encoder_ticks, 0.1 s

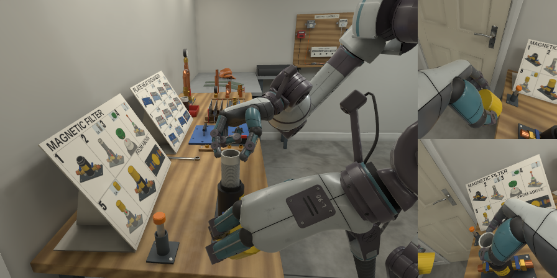R joints 51 23 -41 125 0 -77 105, 702 30 188, 46 66 -60, 82 -57 0, 23, tips 21 28 153, 22 88 155, 9 55 79. L joints 129 65 -125 106 63 -18 86, 772 266 178, 12 -63 -77, -98 -18 0, 50, tips 22 -23 153, 30 -92 154, 6 -94 154. Torso joints 465. Base. Camera 900 554 457, -25 -89 -39, -96 28 -3
2629,2314,1582,3473,2051,1168,3242,23,21,28,153,22,88,155,9,55,79,3515,2787,627,3258,2763,1849,3028,50,22,-23,153,30,-92,154,6,-94,154,465,0,0,2048

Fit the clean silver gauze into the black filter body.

2605,2323,1572,3457,2030,1207,3255,8,22,36,152,23,79,153,9,55,79,3517,2787,627,3259,2764,1848,3028,35,23,-41,150,29,-81,152,7,-86,152,465,0,0,2048
